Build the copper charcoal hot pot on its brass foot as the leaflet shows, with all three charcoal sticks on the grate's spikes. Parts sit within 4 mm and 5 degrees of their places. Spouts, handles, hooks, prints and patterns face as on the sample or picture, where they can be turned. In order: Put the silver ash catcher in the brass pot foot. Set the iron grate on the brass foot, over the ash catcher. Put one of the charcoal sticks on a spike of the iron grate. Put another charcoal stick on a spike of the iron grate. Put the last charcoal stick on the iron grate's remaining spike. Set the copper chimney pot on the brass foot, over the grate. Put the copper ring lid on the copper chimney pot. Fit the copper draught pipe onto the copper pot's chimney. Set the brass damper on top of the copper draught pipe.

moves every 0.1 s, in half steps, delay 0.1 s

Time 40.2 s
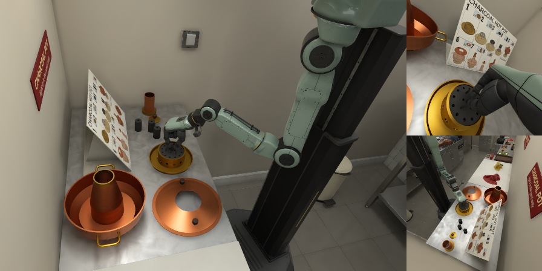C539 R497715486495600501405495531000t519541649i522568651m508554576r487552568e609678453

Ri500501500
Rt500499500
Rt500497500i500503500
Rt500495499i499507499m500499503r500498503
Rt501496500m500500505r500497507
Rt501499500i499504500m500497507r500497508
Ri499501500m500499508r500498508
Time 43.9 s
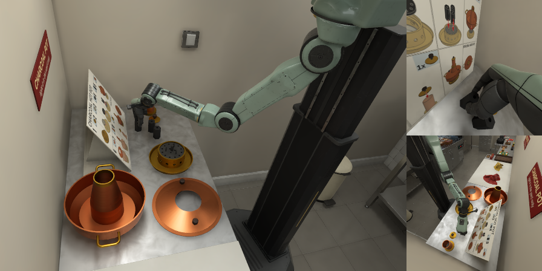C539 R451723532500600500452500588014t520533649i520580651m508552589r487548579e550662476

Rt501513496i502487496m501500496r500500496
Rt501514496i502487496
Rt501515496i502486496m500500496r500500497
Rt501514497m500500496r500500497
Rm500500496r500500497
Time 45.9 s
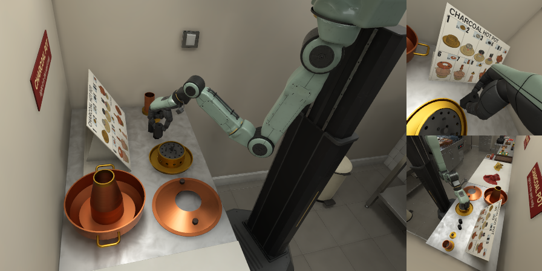C539 R482696492499600501405499531013t520534648i521579650m508554576r487551567e585677462

R540500456498486498500
R525516473498494498500
R509526488
R502528496
R500518500
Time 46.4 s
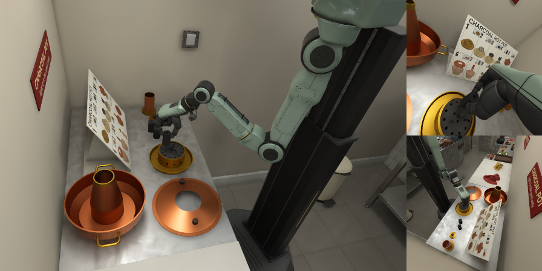C539 R490698484500600500402500522013t520534648i521579650m508554576r487551567e595678458

hold
hold
hold
R502512500
R504526500500500502500
R504534498
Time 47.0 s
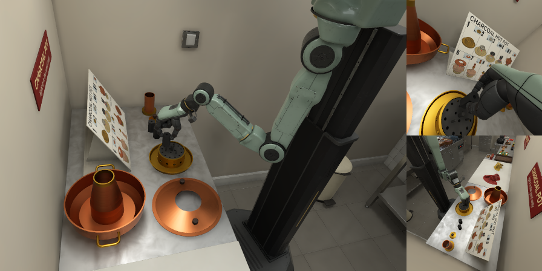C539 R490701484500600500402500522013t520534648i521579650m508554576r487551567e596678458

R502534498
R500528500
R500518500
R500508500
hold
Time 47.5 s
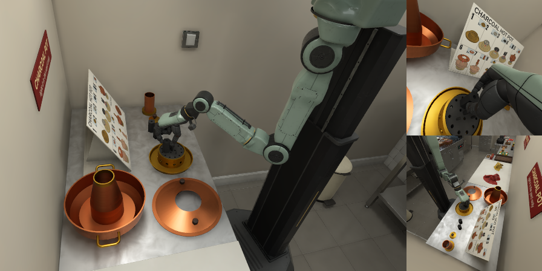C539 R491709484499600500402499522013t520534648i521579650m508554576r487551567e600678456

R500500500
hold
Rt501511498i501490498
Rt500504499i500497499
R500498500t500499500i500501500
hold
Rt500499500
Rt500499500i500501500
Rt500497500i500503500
hold
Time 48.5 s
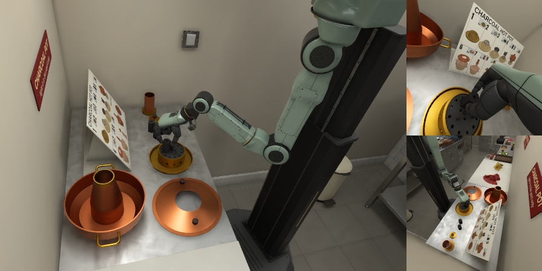C539 R491709484499600500402499522016t519532648i520581650m508554576r487551567e600678456

Rm500500501r500499501
Rt500498500m500499506r500498506
Rm500500507r500497508
R500498500i499501500m500500507r500497508
R500484500500498500500m500500507r500499507
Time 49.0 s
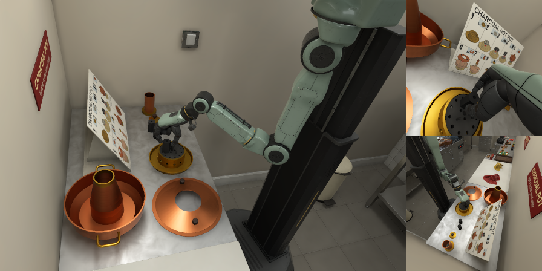C539 R491709484499600500402499522021t519528648i520584650m508553581r487549572e600678456

R498470504500496500500t500498500i499502500m500500503
R493458518500494500500m500500503r500501503
R487456535500492500500m499500502
R476468559500486500500
R467486581500482498500m500500502
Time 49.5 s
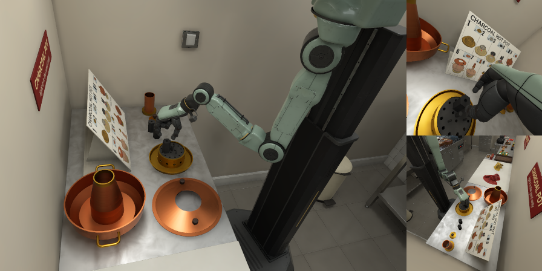C539 R489700488499600500402499517024t519527648i519586650m508553587r487548579e594678459

R462502594500480498500m500500502
R460510598500480500500
R458512596500480500500
R454512592502482500500
R452518588502488500500
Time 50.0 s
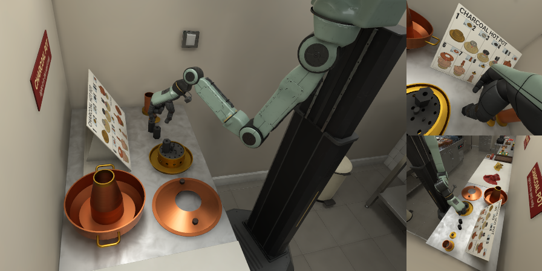C539 R479701513500600499400500498024t519526648i519586650m508553589r487548579e576673473

R453528582500492500500
R462538562
R476542541
R489538518
R498530504
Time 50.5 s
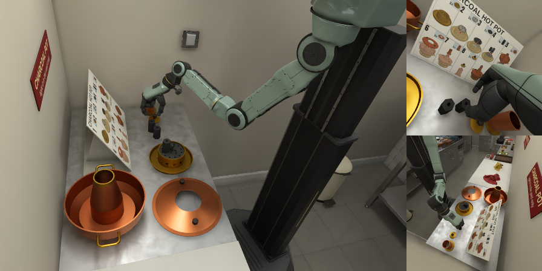C539 R468709532501600499400501491024t519526648i519586650m508553590r487548579e563665487

R502518498
hold
R500502498
hold
hold
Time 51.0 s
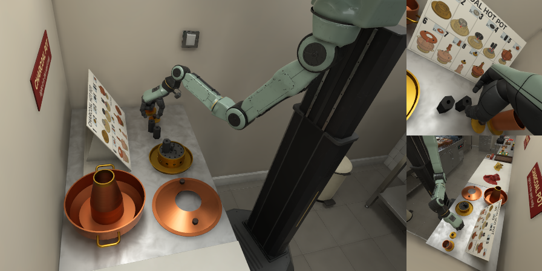C539 R467713533500600500400500491024t519526648i519586650m508553590r487548579e563666487

hold
R500510500
R500522500
R500532498
R500538498t500501500i500498500
R500532500t500504500i500495500
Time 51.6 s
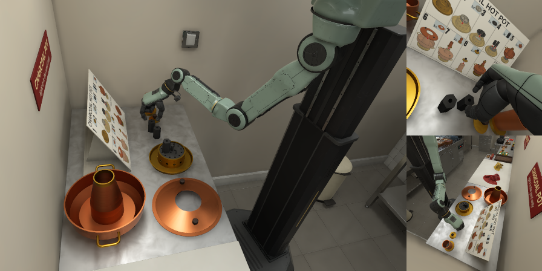C539 R467718533500600500400500491024t519526648i519586650m508553590r487548579e563666487

R500520500t500508500i501492500
Rt500510500i501490500
Rt500502500i500497500m500500499
R500500500t501507498i501492498m500500497r500500497
Rt501512497i502487496m500500496r500500496
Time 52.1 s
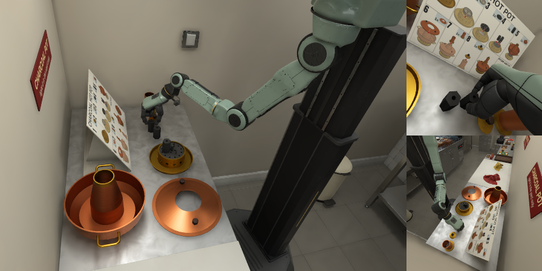C539 R467723533500600500400500491014t519533649i520580651m508553589r487548579e564666487

Rt502514496i502487496m500500496
Rt501515496i502486496m500500496r500500497
Rm500500496r500500497
Rm500500496r500500497
R500496500m500500496r500501497
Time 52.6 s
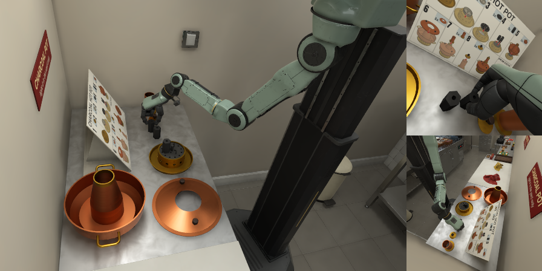C539 R467723533500600500400500491013t519533648i520578650m508553583r487549574e564666487

R500482500t502515497m500500496r500501497
R502464498
R508442492500504500500m500500497r500501497
R513424481500508500500
R525420467500512500500m500501498r500501498
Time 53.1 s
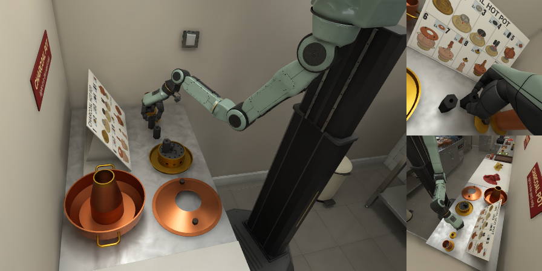C539 R468715532500600500400500493013t519533649i520578650m508553578r487550570e564666486

R536426452500516498500
R544430442500518498500r500501499
R547434438500518500500
R549442432498518500500
R553450428498516498500
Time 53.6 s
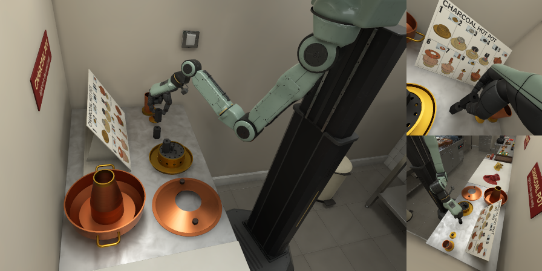C539 R478695519499600501400499508013t519533649i520578650m508554576r487551568e573672476

R557462424498514498500
R559474422498514498500
R555496428500510498500
R547520436500504498500
R534546455
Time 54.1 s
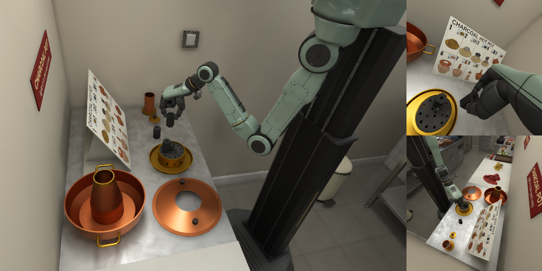C539 R493686499499600501402499521013t519533649i520578650m508554576r487551568e587677463

R519562475498500498500
R508556490
R502540496
R500520500
hold
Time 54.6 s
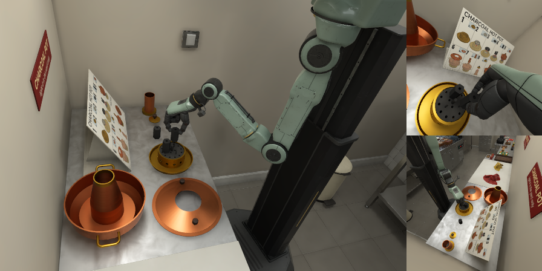C539 R498699492500600500402500522013t519533649i520578650m508554576r487551568e599678457

hold
R502512500500504500500
R502526500500506500500
R502534498
R500534500
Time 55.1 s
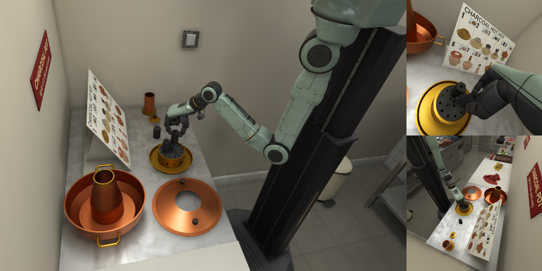C539 R499703492500600500403500524013t519533649i520578650m508554576r487551568e601678456

R500528500
R500516500
R500508500
hold
hold
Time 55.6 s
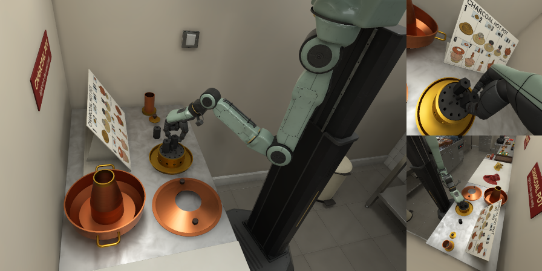C539 R498709492500600500403500524013t519533649i520578650m508554576r487551568e603678455

Rt501508498i501493498
R500498500t500501500i500499500
Rt500499500i500501500
Rt500499500
Rt500499500i500501500
Rt500499500
Rt500496500i499504500
hold
Ri500502500m500499503r500499502
Ri500501500m500499507r500499506
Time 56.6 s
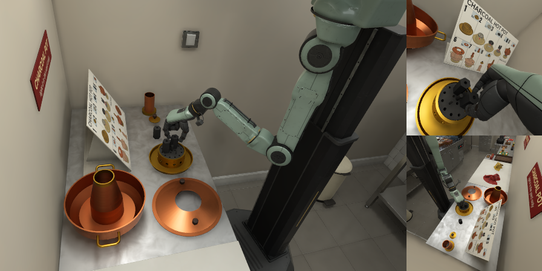C539 R499709492500600500403500524022t519528649i520584650m508554576r487551568e603678455

R500498500r500497508
R500482500m500500507r500498508
R496466504t501499500i500501500m500501504r500499506
R485458521500502500500i500502500m500501504r500500504
R472460539t500499500m500500503
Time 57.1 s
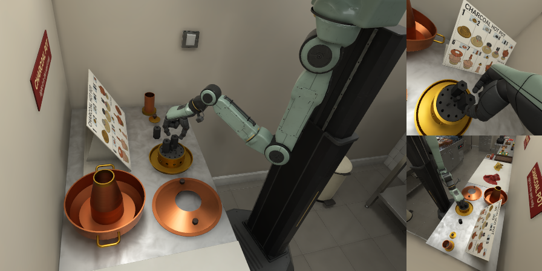C539 R498704493500600500403500525023t519527649i520585650m508553585r487548578e602678456

R452478560500502500500t500499500
R437500579500504500500m500500502
R432516589500504500500m500500502
R434528587
R447540568502502500500
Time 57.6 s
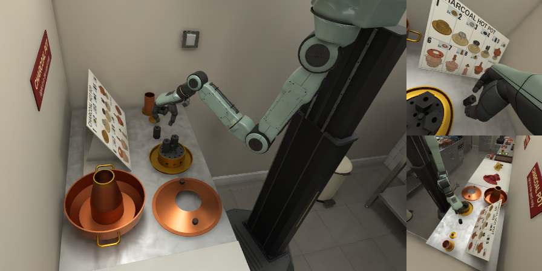C539 R483702513500600499404501527024t520526649i520587650m508553589r487548579e583676466

R464546550502502502500
R481544525
R494536506
R502522498
R502508498
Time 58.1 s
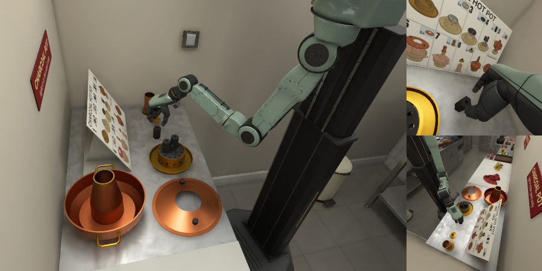C539 R476713522500600500404500528024t520526649i520587650m508553589r487548579e576674473

hold
hold
R500510500
R500522498
R500532498500502500500
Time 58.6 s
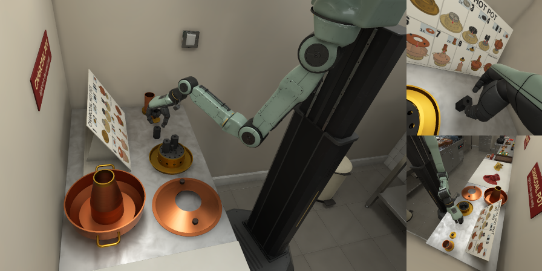C539 R476715522500600500404500528024t520526649i520587650m508553589r487548579e577674472

R500538500t500502500i500498500
R500532500t500506500i500495500
R500520500t500509500i501492500
R502510500t500506500i501490500
Rt500504500i501495500
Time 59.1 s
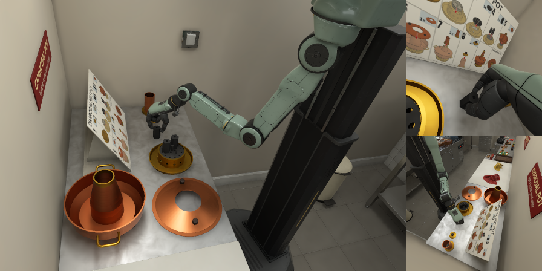C539 R476723522500600500404500529015t520532649i520581650m508553589r487548579e578674471

Rt500502499i500498499
Rt501509498i501493498m500499498r500500498
Rt501515496i501488496m500499496r500500496
Rt501515496i502486496
Rt501515496i502485496m500500496r500500496
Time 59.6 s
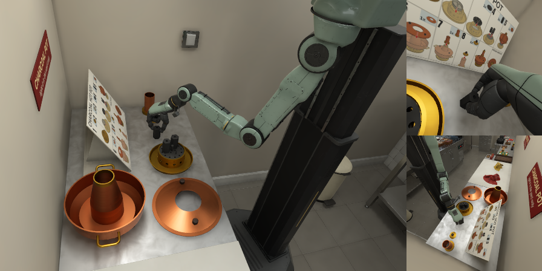C539 R476723522500600500404500529013t520534648i520579650m508552587r487549577e578674471

Rm500500496r500500497
R500498500m500500496r500500497
R498490500m500500496r500501497e498490500
R498476500e498476500
R500462500m500500496r500501497e500464500
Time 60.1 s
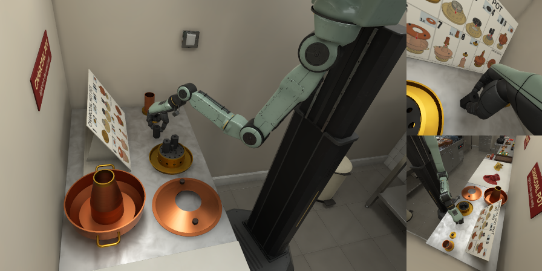C539 R476721522500600500404500529012t519534648i521579650m508552581r487549572e578674471

R502452498e500460500
R502450498m500501497r500501497e498460500
R500456500e498460500
R500460500e498460502
R500460500m500501499r500501499e498460500
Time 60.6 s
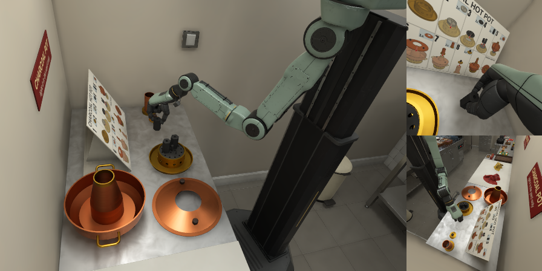C539 R476709522500600500404500529013t519534648i521579650m508553577r487551568e578663471

R500462500e500460500
R500462500e500460500
R500466500e500460500
R500476500e500464500
Re500480500
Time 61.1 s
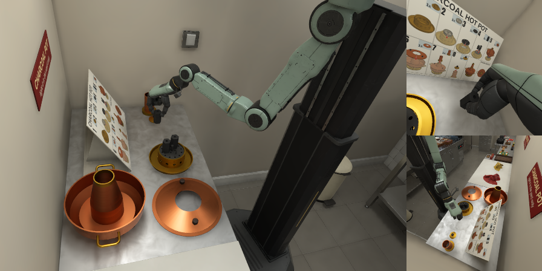C539 R476698522500600500404500529013t519534648i521579650m508554576r487551567e578652471

hold
hold
hold
hold
R511492484500494500500
R523486465500486500500
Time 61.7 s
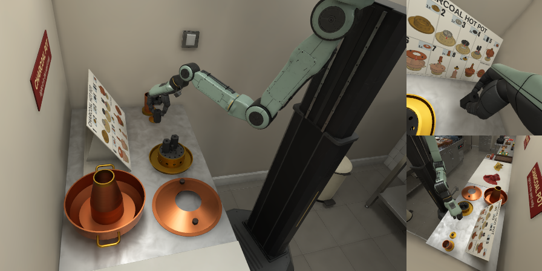C539 R476698522500600500404500529013t519534648i521579650m508554576r487551567e578649471

R532480447500472500500
R541474434500460500500
R541468434500454500500
R538464440498452500500
R536464444498450498500
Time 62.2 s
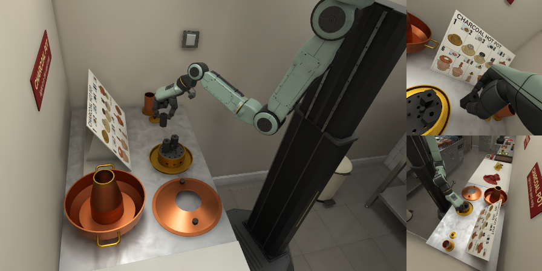C539 R485692507499600501400499500013t519534648i520579650m508554576r487551567e586652466

R534466447498450498500
R536474442498450498500
R539484438498450498500
R539502438498452498500
R538522440498454498500
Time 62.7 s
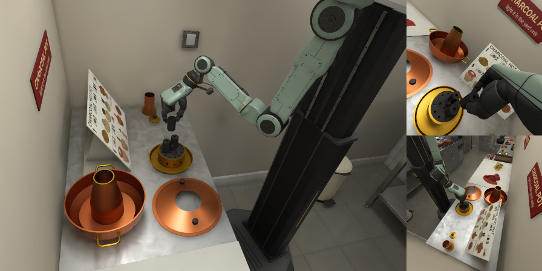C539 R495684491499600501411500454013t519534648i520579650m508554576r487551567e589652464

R528550455498458498500
R517568471498466498500
R507562488498480498500
R502542498
R500520500
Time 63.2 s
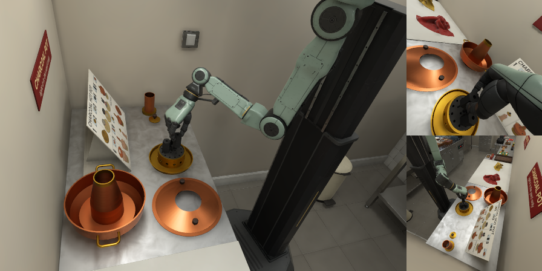C539 R501697480500600500432500427013t519534648i520579650m508554576r487551567e591652462

R502504500500500500500
hold
hold
R500512500500502502500
R502526502498502504500
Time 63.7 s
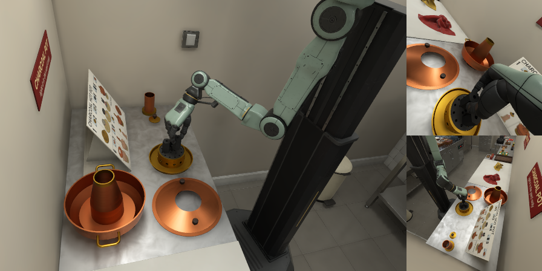C539 R502700481500600500432500426013t519534648i520579650m508554576r487551567e591652462

R502534502498502502500
R500534500
R500526500
R500516500
R500508500
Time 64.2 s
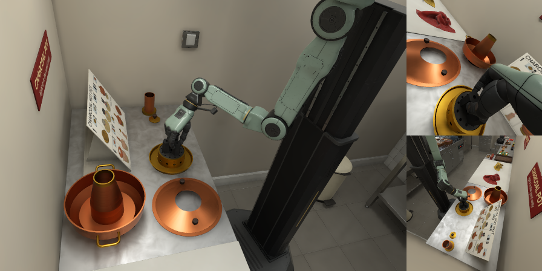C539 R502708481499600499431498427013t519534648i520579650m508554576r487551567e592653461

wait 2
Rt501507498i501492498
R500498500t500501500i500499500
Rt500499500i500501500
R500498500
R500490500t500499500i500501500
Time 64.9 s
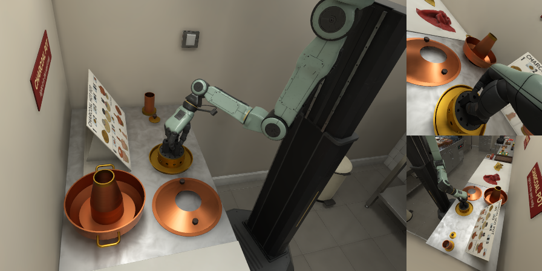C539 R502709481499600499431499427015t519533649i520580650m508554576r487551567e593653461

R500480500i500501500
R500468500t500496500i499504500
R500460500
R500466500i500502500m500499502r500499502
R500478500m500499506r500498506
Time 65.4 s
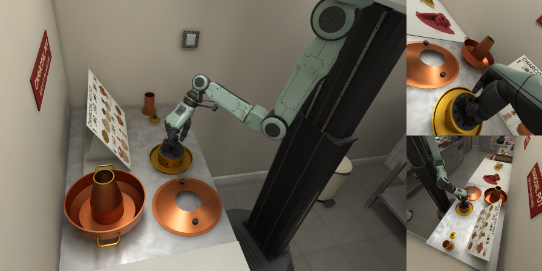C539 R502702481499600499431499428021t519529649i520584650m508554576r487551567e592653461

R500488500m500498509
Rm500499509r500499507
Rm499500507r500499507
Rm499500503
Rt500499500i500501500m500500502
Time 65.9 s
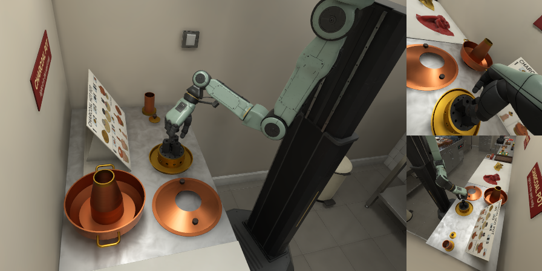C539 R502699481499600499431499427021t519528649i520584650m508552587r487549576e592653462

Rt500495501i500506501m500500505
Rt500483502i501515502m499502523
Rt500471501i503529501m497526550
Rt501469499i508533498m498560555r500500501
Rt501476498i506521498m500561537
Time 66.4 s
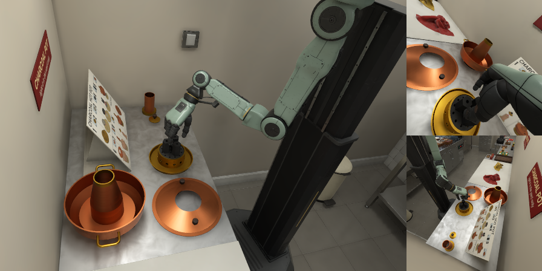C539 R502699481499600499431499428046t519513651i521601652m507554613r487548579e592653462

Rt500485497i507512497m503543511
Rt500493498m503524500
hold
Rm500508500
R494498492t500508501i501500499m500491500
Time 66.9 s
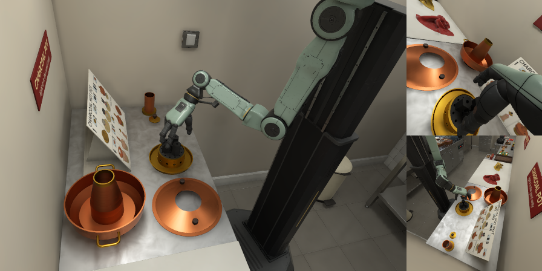C539 R502699481499600499431499427115t519487647i530620651m508624650r487548580e592653462

R485492481500504500500t500511501i501496499m500487500
R472484461500508500500t500513501i501494499m500488500
R457476440500512500500t500512500i500494498m500491500
R445470426500518500500t500507500i500493499
R439468418500524500500t500506500i500492500m500495500
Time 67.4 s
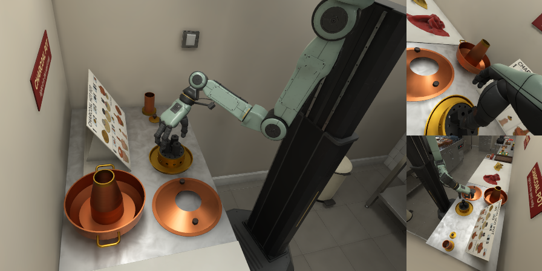C539 R496696472499600499427499432092t520501649i531613650m508611650r487548580e591653461

R434466413500526502500t500505500m500495500
R434466411500528502500t500502500i500499500m500499500
R434466411498532500500t500506500i500499500m500498500r500500499
R434466411498532500500t500501500r499500500
R434466411500530502500t500503500m500498500r500500499
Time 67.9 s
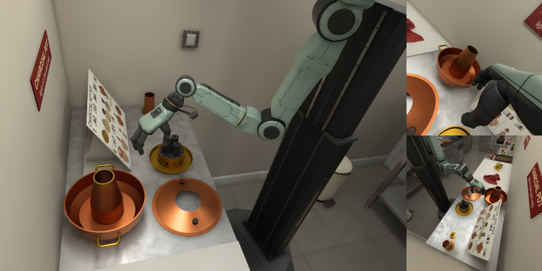C539 R478687449500600500412500453079t520508648i531606650m508606650r487548580e584652458

R434466411500530502500t500499500i500498500r500500501
R434464411500528502500
R434464413500524500500
R436466415498520500500
R438470416498514502500r500500499
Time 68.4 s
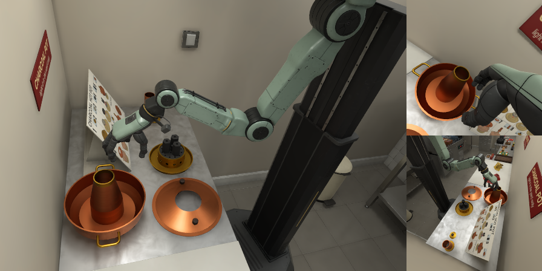C539 R459677424501600501402501479075t520509649i531604650m508604650r487548580e568647449

R447482428500506502500
R462498446
R477512469
R490524488
R500524500
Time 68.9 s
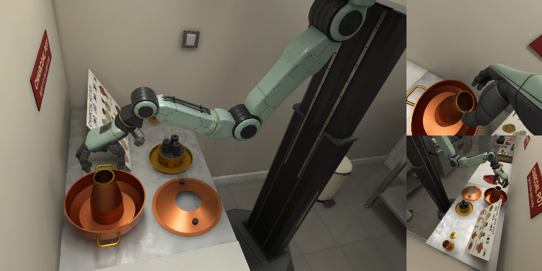C539 R446674406501600501401501485075t520509649i531604650m508604650r487548579e554640441

hold
hold
R500500500
hold
R500506500
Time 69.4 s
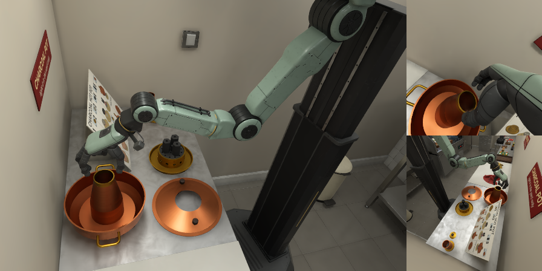C539 R446677406500600500401500485075t520509649i531604650m508604650r487548579e555641441

R500514500
R500524500
R500532500
R500532500t500504500i500497500m500497500
R500524500t500507500i500493500m500493500
